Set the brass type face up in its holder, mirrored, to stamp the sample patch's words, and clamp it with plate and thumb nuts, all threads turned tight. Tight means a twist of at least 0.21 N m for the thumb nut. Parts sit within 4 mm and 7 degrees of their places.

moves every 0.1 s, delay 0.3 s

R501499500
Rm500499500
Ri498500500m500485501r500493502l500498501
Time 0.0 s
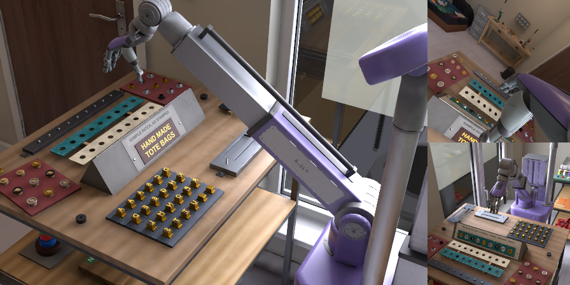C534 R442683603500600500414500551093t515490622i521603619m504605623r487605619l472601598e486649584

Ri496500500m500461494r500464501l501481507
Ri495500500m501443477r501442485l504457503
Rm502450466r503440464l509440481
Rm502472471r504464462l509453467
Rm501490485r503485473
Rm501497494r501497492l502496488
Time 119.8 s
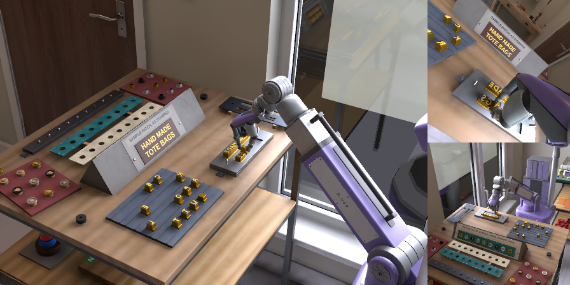C534 R529748607511599493415513552000t515536622i516564622m507533570r492529564l483531556e564709584

R500501499502500503500
R502501498504500507500
R503502498505500509500
R503503498505500508500
Rt503512496
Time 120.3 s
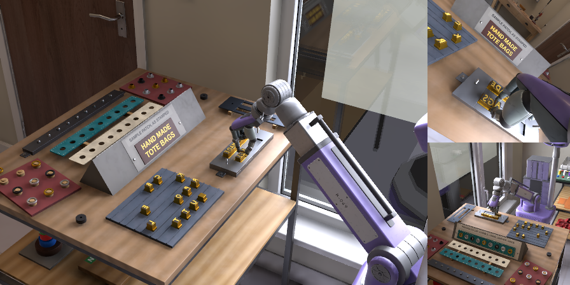C534 R529749606508600495415509552000t515536622i516564622m507533570r492529564l483531556e566711583

hold
R501500500500500501500
hold
hold
Rt501509497i501490498r500500499
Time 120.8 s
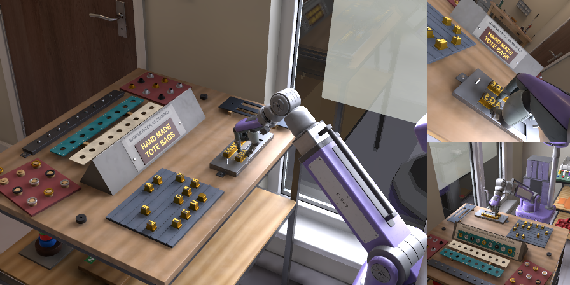C534 R529750606499600501415499552000t515536622i516564622m507533570r492529564l483531556e570714580

Rt500503499i500497499r500500499
R500500500t500499500i500501500r499500500
R500499500r499500500
R500494500t500499500r500500499
R499487499i500501500r500500499
R493481495t501497500i500503500m500500501r500500501l500500501
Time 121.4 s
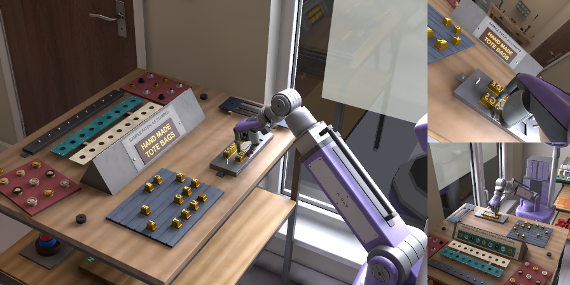C534 R529750606498600501415498552000t515535622i515566623m507533570r492529564l483531556e570715580

R485478491t501494500i500504500m500500503r500500503l500500503
R476481486t500493500m500501510r500501507l500500504
R467488480i500501500m500502507r500501505l500500506
R460494475i500499500m500500507r499502509l500501509
R456498473500499500500m500501506l500501509
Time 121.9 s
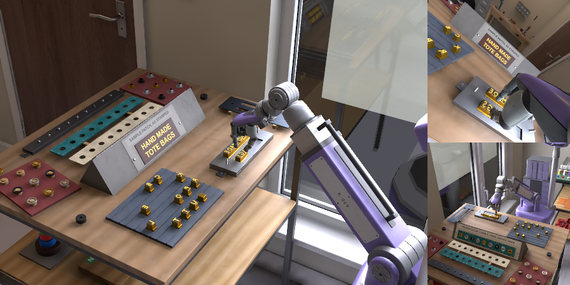C534 R523741602499600501415498552007t515529622i516569623m507533575r492529568l483531559e564707577

R454500472m499501506r500501503l500500505
R454500472499500500500m499501503r500501502l500500504
R455499472499500500500m500501503l500501502
R454499471m500501502l500501502
R455499472
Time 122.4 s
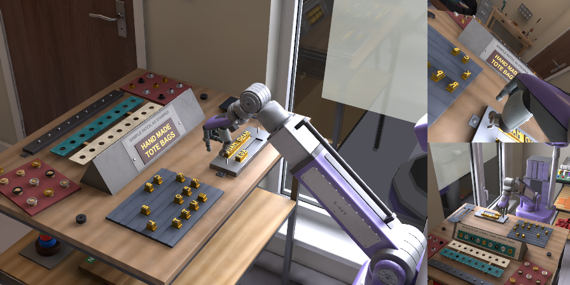C534 R499740589500600501415499552009t515527622i516568623m506534584r492531577l482531568e543704567

R455500472m500501501
R455500472
R457501473499499500500
R462506477
R469510481
